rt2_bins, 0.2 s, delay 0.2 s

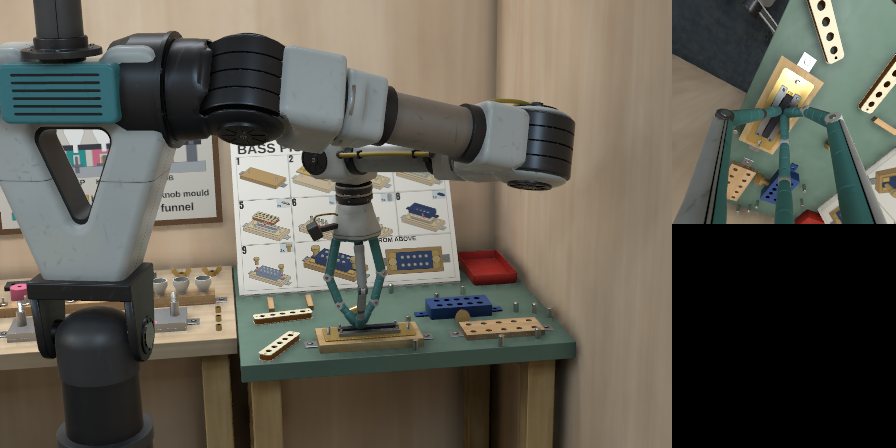R 437 -282 36, 1 -1 -100, 97 25 0, 2, tips 0 -11 198, 4 4 199, -4 4 199. Base. Camera -1154 -473 653, 95 13 -27, 13 -99 -3

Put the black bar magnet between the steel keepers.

0 128 128 128 128 128 128 255 128 120 131 138 134 133 118 134 133 128 128 128
